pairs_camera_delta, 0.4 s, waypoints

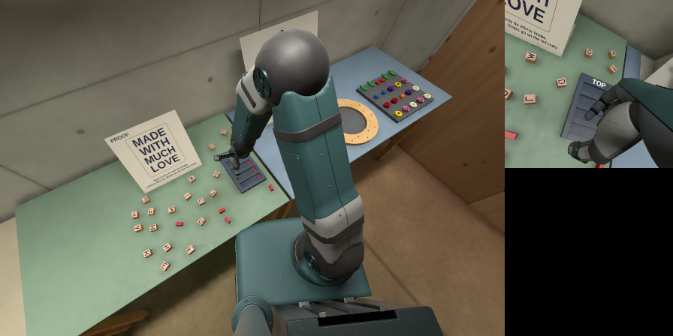R -65 12 841, 1 80 61, -22 -59 78, 25, tips 15 19 124, 15 74 125, 6 44 74. Base. Camera 945, 0 -49 -87

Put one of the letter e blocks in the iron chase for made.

position x=-54 y=-13 z=+7 rotation rx=+5.8 ry=-8.1 rz=-16.1 grip=-8 thumb thumb_x=+0 thumb_y=+7 thumb_z=-1 index index_x=+0 index_y=-6 index_z=-1 middle middle_x=+0 middle_y=+0 middle_z=-1 | base forward=+0 left=+0 turn_left=+0.0
